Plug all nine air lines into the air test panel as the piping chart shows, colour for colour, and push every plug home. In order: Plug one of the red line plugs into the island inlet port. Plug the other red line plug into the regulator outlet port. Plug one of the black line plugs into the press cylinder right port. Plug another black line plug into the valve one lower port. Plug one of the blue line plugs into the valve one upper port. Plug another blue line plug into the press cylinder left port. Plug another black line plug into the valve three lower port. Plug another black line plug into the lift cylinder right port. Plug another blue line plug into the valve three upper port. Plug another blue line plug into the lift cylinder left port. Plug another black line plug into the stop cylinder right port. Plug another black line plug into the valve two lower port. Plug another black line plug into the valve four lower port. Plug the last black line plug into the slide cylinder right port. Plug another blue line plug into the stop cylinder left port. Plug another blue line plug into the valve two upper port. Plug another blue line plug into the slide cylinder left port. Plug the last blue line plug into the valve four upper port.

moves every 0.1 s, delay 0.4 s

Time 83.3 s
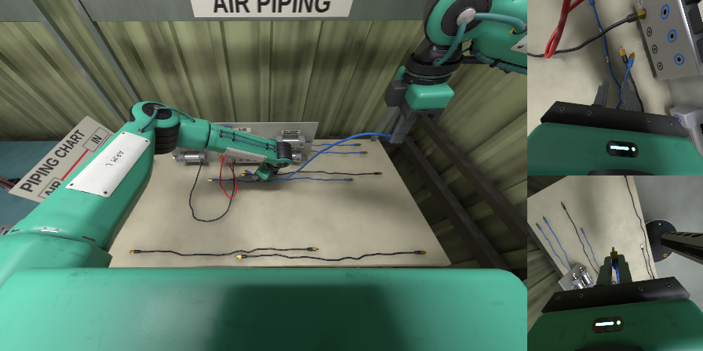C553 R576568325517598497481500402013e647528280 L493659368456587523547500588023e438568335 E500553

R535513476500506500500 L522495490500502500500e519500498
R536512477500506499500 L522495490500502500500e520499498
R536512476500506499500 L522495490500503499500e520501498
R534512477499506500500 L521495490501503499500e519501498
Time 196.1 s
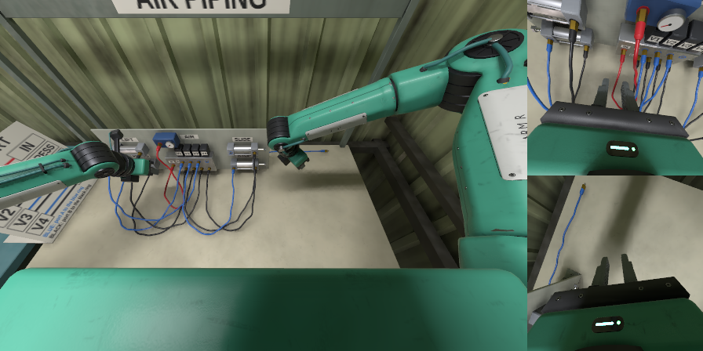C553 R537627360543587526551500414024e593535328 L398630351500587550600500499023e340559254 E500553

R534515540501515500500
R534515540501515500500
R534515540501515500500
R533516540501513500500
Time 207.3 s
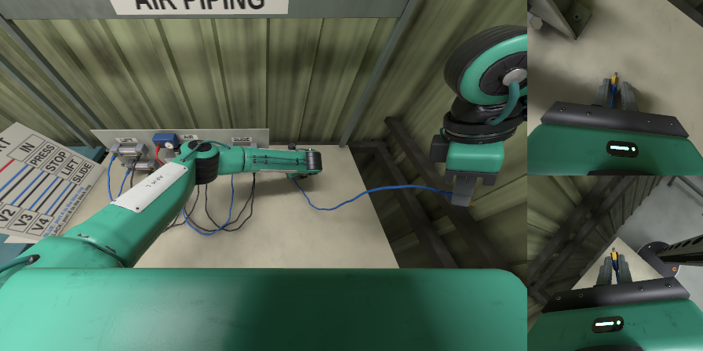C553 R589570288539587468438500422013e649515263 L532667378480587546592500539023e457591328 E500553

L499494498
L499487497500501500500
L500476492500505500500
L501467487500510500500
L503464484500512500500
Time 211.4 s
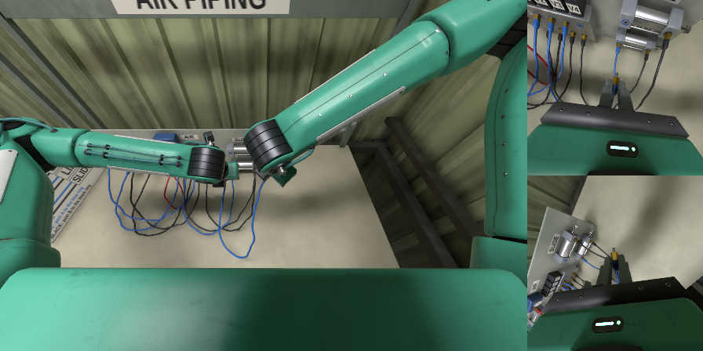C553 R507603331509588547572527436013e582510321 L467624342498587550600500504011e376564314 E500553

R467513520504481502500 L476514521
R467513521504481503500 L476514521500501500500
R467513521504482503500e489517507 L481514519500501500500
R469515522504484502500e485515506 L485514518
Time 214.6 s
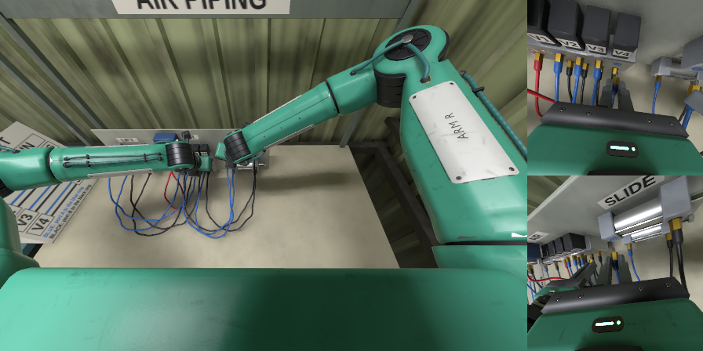C553 R467629366468580550593538499013e564535332 L441643367500587550600500500011e361567298 E500553

R501499511 L501499511
R501499510 L501499510
R501499507 Le502497503
hold
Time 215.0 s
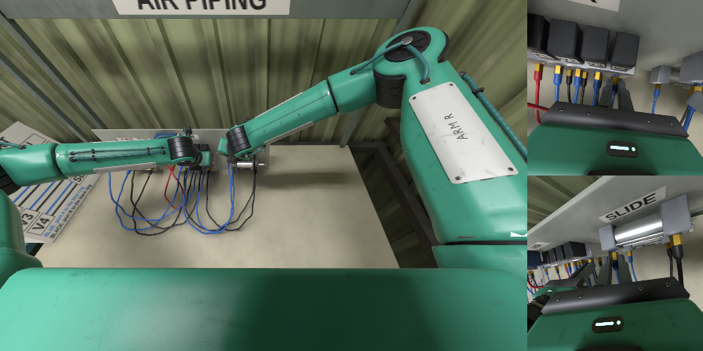C553 R468629371468581549593537499013e564536334 L440643372500587549600500500011e363567301 E500553

hold
hold
R501499502e497498500 L501499502
R501499498 L501499498
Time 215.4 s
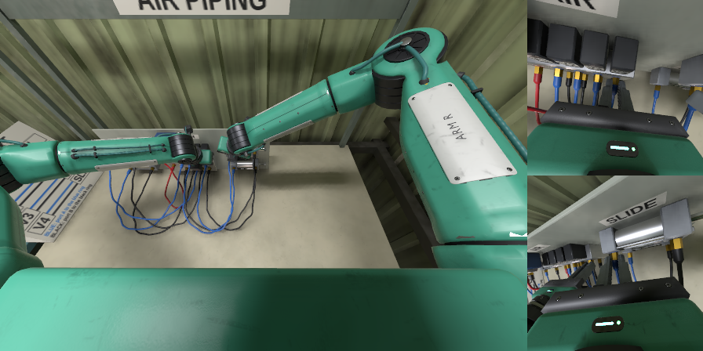C553 R468629373468581549593537499013e564536334 L440643373501587548600500499011e364566303 E500553

R501498497 L501499497
R501498497 L501499497
hold
hold
hold
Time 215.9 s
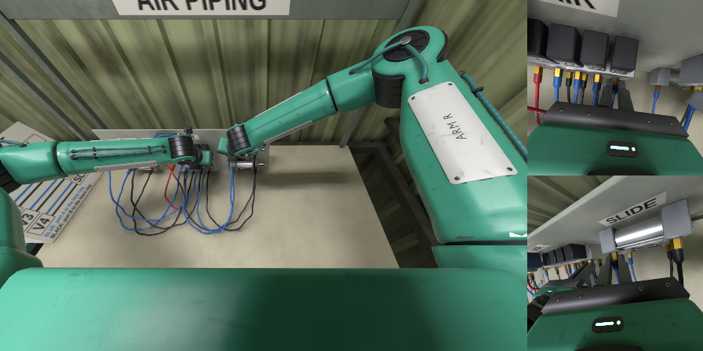C553 R468629371468581550593538499013e564536333 L440643372501587549600500499011e363566301 E500553

R501498497500500500514 L501499498500500500514
R501498497500500500511 L501499497500500500513
L501498498
hold
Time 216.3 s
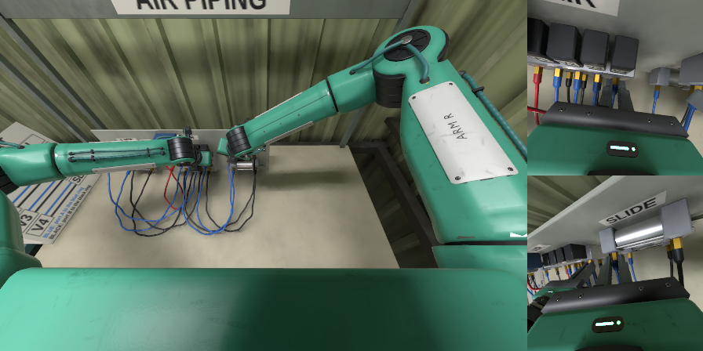C553 R468629371468580550593538499013e564535332 L440643371501586550600500499011e363566300 E500553

R502499499 L501498500
R503495496 L501494496
R506489491 L501487491
R509483481 L499479482
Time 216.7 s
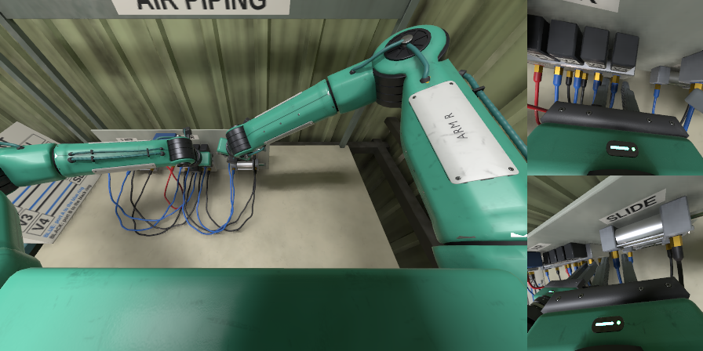C553 R468629370468580550593538499024e564535333 L440643371501586550600500499024e363567300 E500553

R512479472 L497473473
R516481463499500498500 L495471467499498500500
R522486458498500497500e513480493 L492472465499495500500
R532492461496499496500 L489475469498490499500
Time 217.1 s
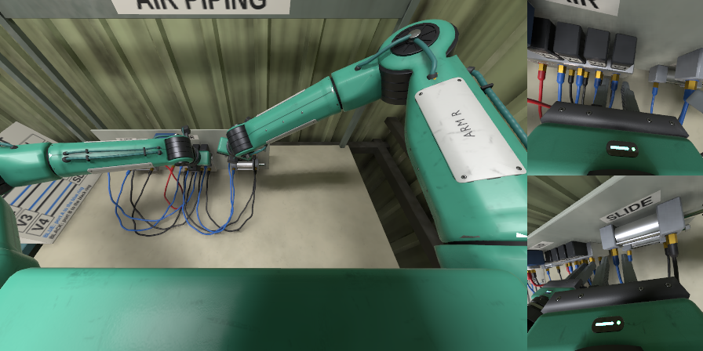C553 R470625366468580550593538499024e567532331 L440638367501586550600500499024e361565297 E500553

R542497466494499494500 L487477474496486498500
R549500470493499493500 L487479480495483497500e493490490
R553501471493499493500 L486480483495482497500e496489493
R554501472493499493500 L485479484496481497500
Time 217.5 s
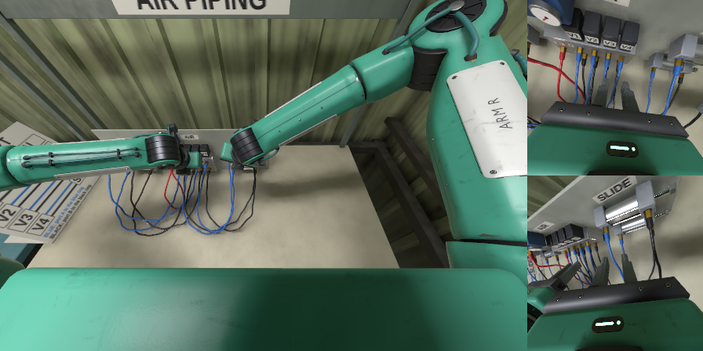C553 R477619352470582549594535499024e571525330 L437628355499587549600499504024e356561292 E500553

R553503473493499492500e532486485 L485479484496481497500
R552509475493498492500e530491486 L484479485495481497500
R552515478493498493540e537506488 L483481486495481497500
R552521481493499493540e548530492 L481485491495481498500
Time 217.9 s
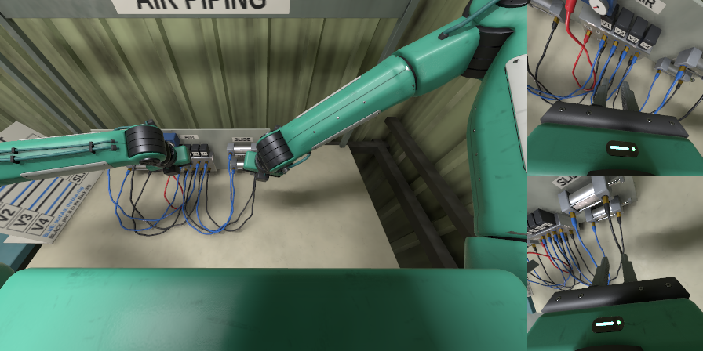C553 R498619340477589540597526498024e585518325 L430619347491590543596496529024e352557286 E500553

R552526483493499492540e555547492 L479489495495481498500
R551528485493499493540e553553487 L476492499496481497500
R550529485494499493540e551551481 L473495501496482497500
R547527485495499493525e547548476 L472496501496482497500
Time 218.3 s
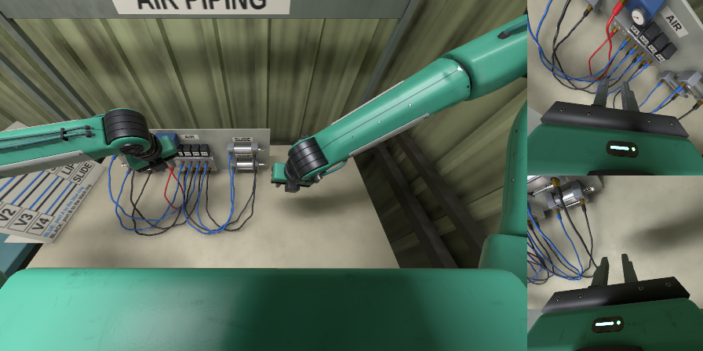C553 R520623330486594531599515498036e600516319 L423610341485593533583494555024e349554281 E500553

R543524486495499494500e541540473 L471496501495481497526
R534518490e529525476 L472496502495481497500
R523513493499500498500e518517483 L472496503496482497500
R511506496e510514490 L474496502496483498500
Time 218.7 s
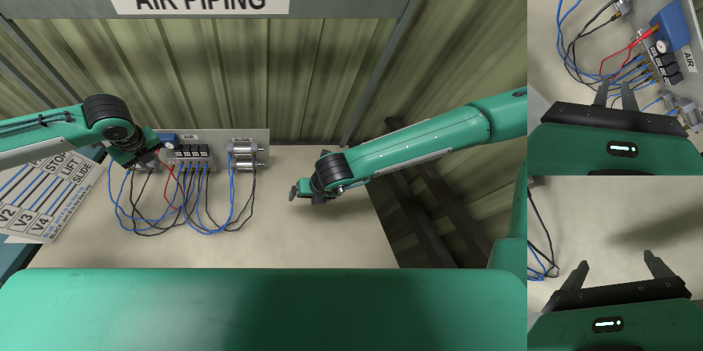C553 R541636324496598522600505499110e623537312 L411608341482596522565495576024e346553275 E500553

Re505511495 L476497502497484498500
L484497501498489498500
L491498500499493499500
L496498499499497500500
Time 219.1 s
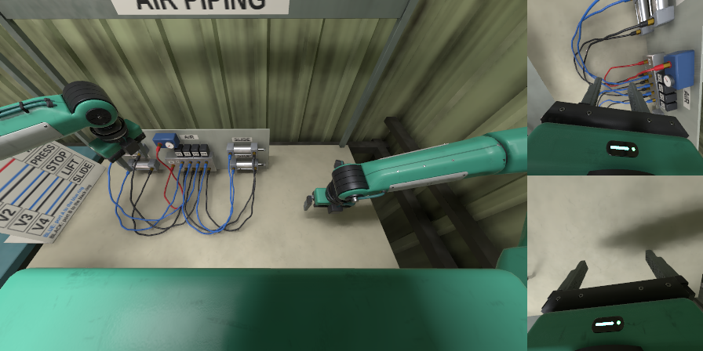C553 R553643320500598518600500499110e637549302 L399606343482598510541498591050e344553271 E500553

hold
L501499499
hold
hold
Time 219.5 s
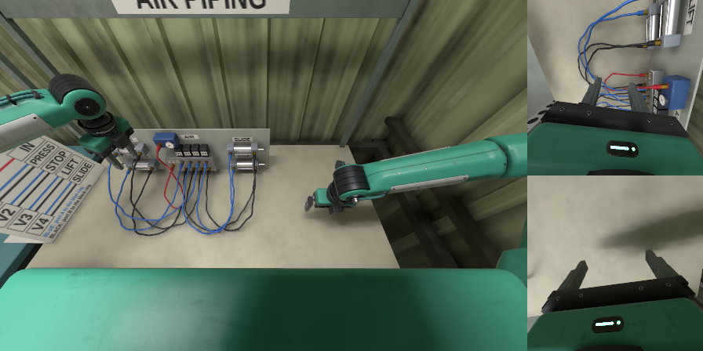C553 R554643320500598518600500499110e639552301 L393605343483598505527500596050e344553268 E500553

hold
R500500499
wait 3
R500498499 L500497499
R500492499e499493501 L500492499e501492502
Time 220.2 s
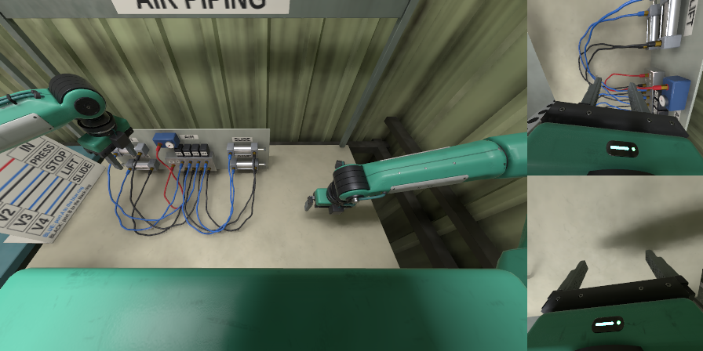C553 R554643320500598518600500499110e639552301 L393605343483598504527501596050e344553268 E500553

R500485499e500486500 L501485499e500484502
R501478499e501481499 L501477499e501482503
R501478499e501480499 L501477498e500482502
R501481499e500482500 L501480498e500483502
R501481499e500481501 L501480499e501481502
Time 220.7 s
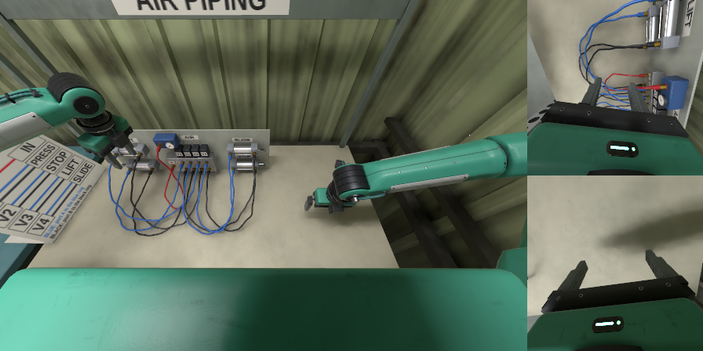C553 R553642320500598518600500499110e638552301 L393605343483598504527501596050e344554268 E500553

R501478499e500479501 L500478499e501478502
R500477499e499477501 L500476499e500477502
R500478498e499478501 L501477499e500477502
R501479499e499479501 L501479499e501479502
